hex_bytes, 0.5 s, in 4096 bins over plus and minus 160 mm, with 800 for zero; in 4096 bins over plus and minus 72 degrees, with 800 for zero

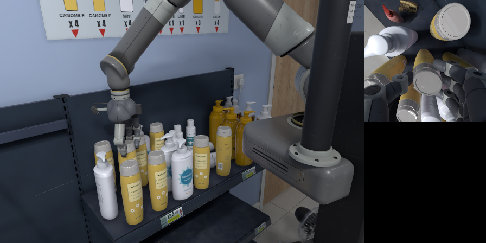R -208 377 824, 0 100 1, 6 -1 100, 48, tips 0 -32 175, 30 23 176, 0 39 179, -30 26 176. Base. Camera 601, -1 33 94, 100 3 0

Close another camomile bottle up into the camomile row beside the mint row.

52383585D7CC7F881BC8380080080080080080080080080080080F80D800800800
